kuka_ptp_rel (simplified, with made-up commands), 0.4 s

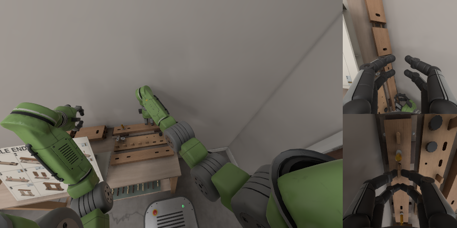R joints -25 38 38 21 141 118 -14, 617 54 945, 2 3 -100, -100 2 -2, 2, tips 19 -10 146, 18 8 146, -18 6 146, -18 -5 146. L joints 21 -18 74 96 129 137 -79, 512 359 1180, 66 24 -71, 75 -20 63, 19, tips 19 18 146, 18 -18 146, -18 -18 146, -18 18 146. Torso joints 743. Base. Camera 111 -12 1587, 65 -12 -75, -17 -98 0

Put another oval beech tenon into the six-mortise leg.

R: PTP_REL {A1 -0.01, A2 0.22, A3 -1.80, A4 0.39, A5 0.96, A6 -1.75, A7 0.95}
R: GRIP(0.0)
